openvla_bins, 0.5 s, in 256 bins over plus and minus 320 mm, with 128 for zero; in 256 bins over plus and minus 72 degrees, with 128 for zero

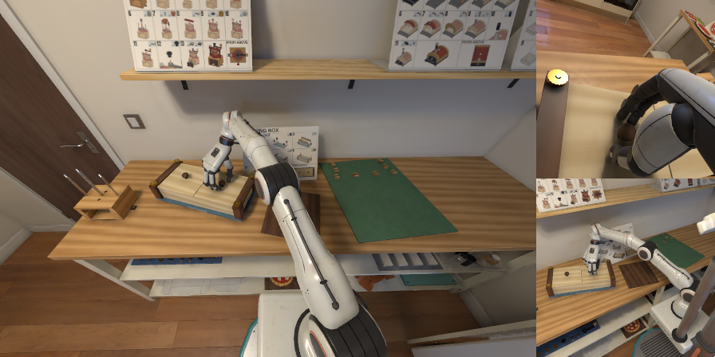R -216 22 859, 4 72 70, -71 51 -48, 44, tips 21 36 176, 34 100 177, 9 101 177, -14 58 85, -31 57 77. Base. Head 0 44. Camera 1615, 0 -72 -70

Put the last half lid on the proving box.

128 122 122 128 128 128 108 128 125 128 128 129 128 128 131 128 128 128 130 128 128 130 128 128 128 128 128
